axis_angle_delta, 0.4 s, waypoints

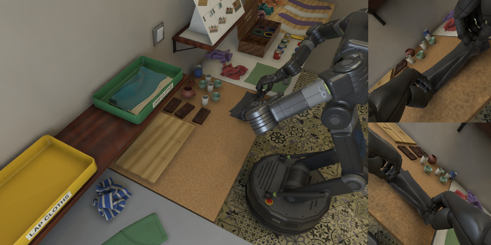R 332 -98 46, 3 3 -100, 98 18 4, 0, tips 18 49 121, 25 59 125, 4 55 123, -12 53 122, -27 55 110. L 345 79 14, 10 -5 -99, -97 20 -11, 0, tips 16 -49 120, 21 -59 126, 5 -53 123, -13 -52 121, -28 -54 109. Base. Camera 131 1159 1047, 34 -60 -72, -87 -49 0

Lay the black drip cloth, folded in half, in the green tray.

right position: 0.1 0.0 0.2; thumb: 0.2 2.2 -1.3; index: -0.5 -1.9 -0.8; middle: 0.1 -0.6 -0.3; ring: 0.0 0.0 0.0; little: 0.0 0.0 0.0
left position: 0.1 0.2 0.5; rotation: 0.46 0.88 0.12 0.6; thumb: 0.4 -2.3 -1.3; index: -0.1 2.1 -0.9; middle: 0.0 0.5 -0.2; ring: 0.0 0.1 0.0; little: 0.1 0.1 0.0
base: 0.0 0.0 0.0
